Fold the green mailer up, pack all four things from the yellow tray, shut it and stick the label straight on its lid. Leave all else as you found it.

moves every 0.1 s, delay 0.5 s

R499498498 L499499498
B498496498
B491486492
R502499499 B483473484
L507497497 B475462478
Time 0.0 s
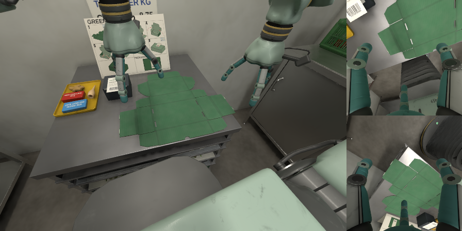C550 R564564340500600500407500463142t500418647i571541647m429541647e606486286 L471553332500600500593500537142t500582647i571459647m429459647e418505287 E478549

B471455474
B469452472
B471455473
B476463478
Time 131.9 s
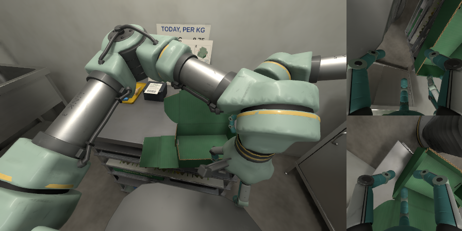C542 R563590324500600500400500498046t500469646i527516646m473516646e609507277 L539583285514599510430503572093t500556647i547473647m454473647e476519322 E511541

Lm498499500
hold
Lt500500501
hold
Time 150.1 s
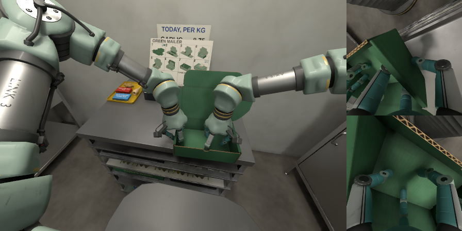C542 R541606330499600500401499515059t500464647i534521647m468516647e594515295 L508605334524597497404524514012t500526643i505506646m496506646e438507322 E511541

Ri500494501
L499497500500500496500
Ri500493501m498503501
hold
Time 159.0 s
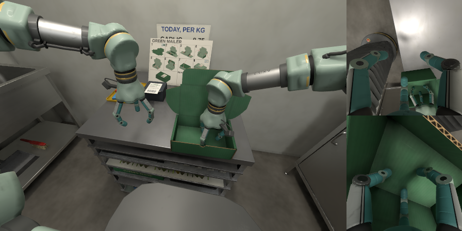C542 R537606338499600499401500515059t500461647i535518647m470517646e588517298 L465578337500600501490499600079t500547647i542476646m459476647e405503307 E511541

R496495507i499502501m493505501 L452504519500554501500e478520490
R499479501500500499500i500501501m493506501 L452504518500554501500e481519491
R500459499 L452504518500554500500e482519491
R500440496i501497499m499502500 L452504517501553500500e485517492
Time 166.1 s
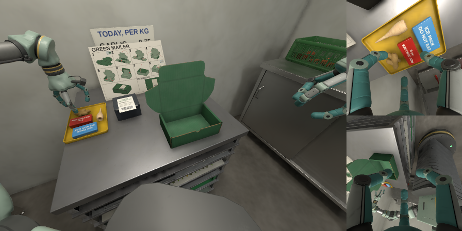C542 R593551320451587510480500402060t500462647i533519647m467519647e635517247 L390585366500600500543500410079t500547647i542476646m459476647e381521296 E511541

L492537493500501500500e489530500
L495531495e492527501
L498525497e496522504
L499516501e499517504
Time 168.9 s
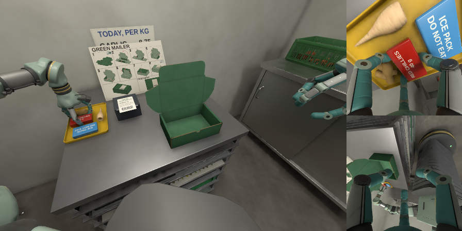C542 R593551320451587510480500402060t500462647i533519647m467519647e635517247 L387605365500600500542500409063t500544646i532480646m469480646e376537296 E511541

Li497510498m504510498
hold
L500494499m503510498
L500488499
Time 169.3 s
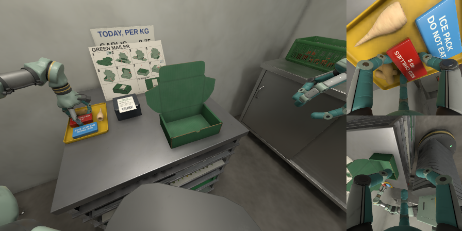C542 R593551320451587510480500402060t500462647i533519647m467519647e635517247 L387605365500600500542500409059t500544647i529480646m471481646e376537296 E511541

L500478499500499500500
L500467499500498500500i498510498m502510498
L501457499500496500500
L501452498500494500500
L501459498500493500500i499510498m501510498
L500473498
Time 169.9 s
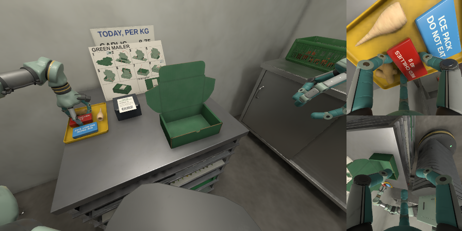C542 R593551320451587510480500402060t500462647i533519647m467519647e635517247 L387604365500600500542500409059t500544647i529481646m471482646e376536296 E511541

hold
hold
hold
hold
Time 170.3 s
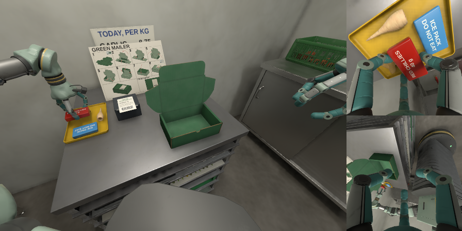C542 R593551320451587510480500402060t500462647i533519647m467519647e635517247 L387593365500600500546500411059t500545647i529482646m471482646e377532295 E511541

L516495482500485500500
L531492465500471500500e484508480
L543489450500460500500
L547488445500455500500
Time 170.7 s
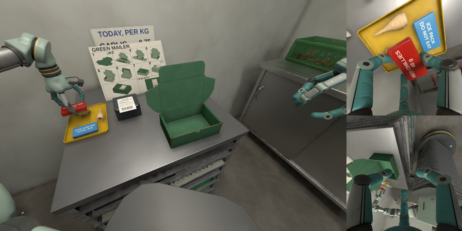C542 R593551320451587510480500402060t500462647i533519647m467519647e635517247 L387587365500600500549500413059t500545647i529482646m471482646e377529295 E511541

L549488444500453500500
L551489446500452500500
L554491450499452500500
L558493455499452499500
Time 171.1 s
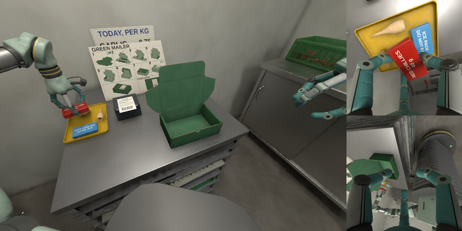C542 R593551320451587510480500402060t500462647i533519647m467519647e635517247 L392585359500600500564500423059t500545647i529482646m471482646e375530292 E511541

L563496461499452499500
L567498468500452499500
L570499473500452499500e525486533
L571500475499452499500
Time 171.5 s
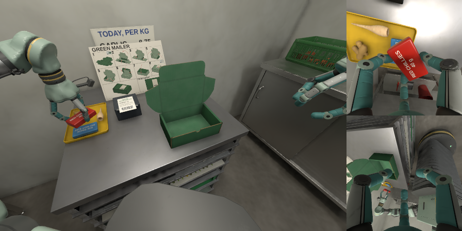C542 R593551320451587510480500402060t500462647i533519647m467519647e635517247 L408582343500600501593501464059t500545647i529482646m471482646e369533285 E511541

L571501476499452499500
L571501477499452499500
L572501478500452499500
L572501479500452499500
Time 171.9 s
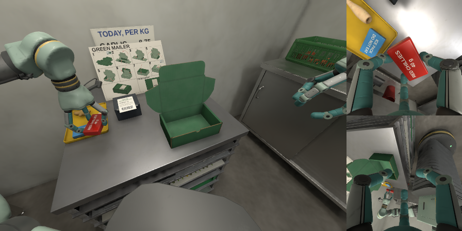C542 R593551320451587510480500402060t500462647i533519647m467519647e635517248 L428581331499600501599500516059t500545647i529482646m471483646e371532288 E511541

L572501485500451499500
L573501493500451499500
L572501505500451499500e570498540
L570501515500451499500e570500534
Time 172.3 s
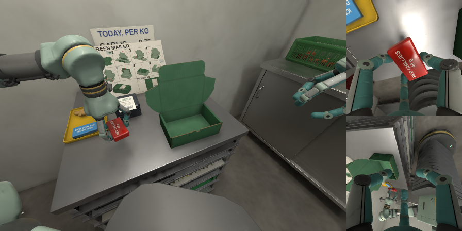C542 R593550320451587510480500402060t500462647i533519647m467519647e634517247 L450581324499600500577500563059t500545647i529482646m471483646e382527300 E511541

L568501523500451499500
L566501528500452499500i500509499m501509499
L562502533500451499500
L557502538500451499500
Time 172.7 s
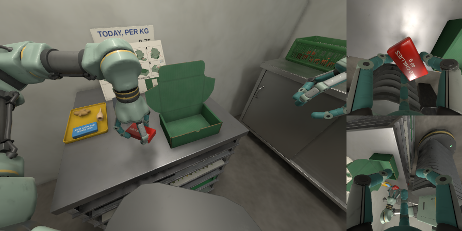C542 R593550320451587510480500402060t500462647i533519647m467519647e634517247 L474582320499600500534500594059t500545647i529482646m471483646e401525316 E511541

L545503541501449499500
L532504543501448500500
L519508542501447500500
L512513538500447500500
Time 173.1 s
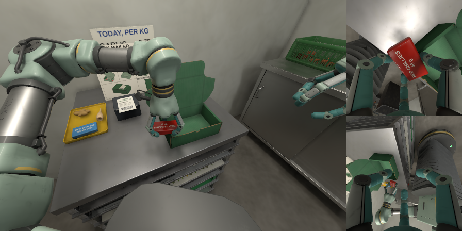C542 R593551320451587510480500402060t500462647i533519647m467519647e634517247 L496583327499600500482500598060t500545647i529482646m471482646e423525326 E511541

L507523529501447500500
L504532520501447500500
L501539510501449500500
L500541505501452499500
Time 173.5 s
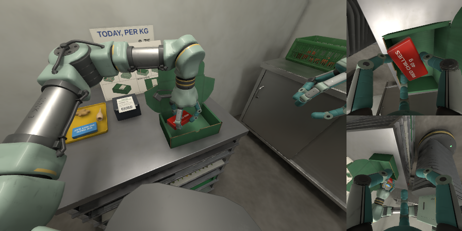C542 R592551320451587510480500402060t500462647i533519647m467519647e634517247 L510584341500600500432500573060t500545647i530482646m471482646e439528330 E511541

L499537501500460499500
L499529500500469499500
L499517499500481500500
L499508498
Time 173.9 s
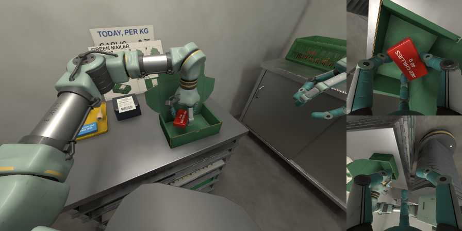C542 R592551320451587510480500402060t500462647i533519647m467519647e634517247 L513592350499600500403499523060t500545647i530482646m471482646e445535331 E511541

hold
hold
hold
hold
